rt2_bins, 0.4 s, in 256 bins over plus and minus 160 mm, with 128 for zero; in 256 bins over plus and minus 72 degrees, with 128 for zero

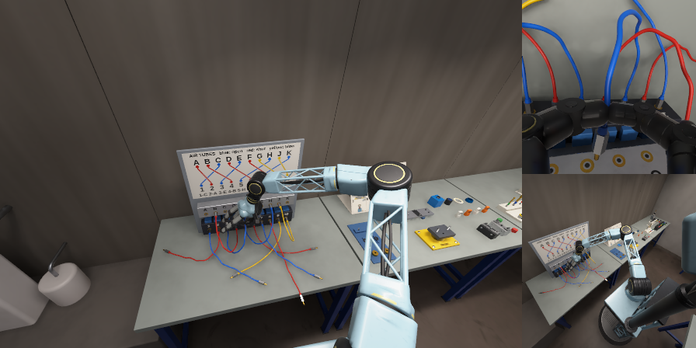R 720 170 204, 8 26 -96, -15 96 25, 0, tips 0 -11 157, 30 108 170, 0 7 159, -30 94 176. Base. Head -9 36. Camera 26 189 1004, 80 -12 -58, -15 -99 0

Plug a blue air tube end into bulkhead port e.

0 145 122 123 129 127 124 255 128 128 128 128 128 128 128 128 128 128 128 128 128 128 128 128 128
